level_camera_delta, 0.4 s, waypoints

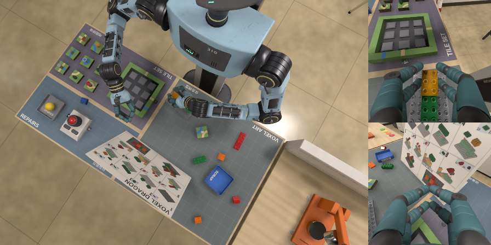R -262 950 168, 21 59 -78, -97 0 -26, 0, tips 19 -7 130, 19 6 130, -19 6 130, -19 -7 130. L -58 1042 304, -54 69 48, 66 0 75, 22, tips 19 19 131, 19 -19 131, -19 -20 131, -19 21 131. Base. Camera 1115, -1 99 15, 100 1 0

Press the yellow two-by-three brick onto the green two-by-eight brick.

R500500500500500500501t500501499i500497499m500496499r500502499 L498501502500500500523t500512500i500488500m500513493r500488493 B500500500
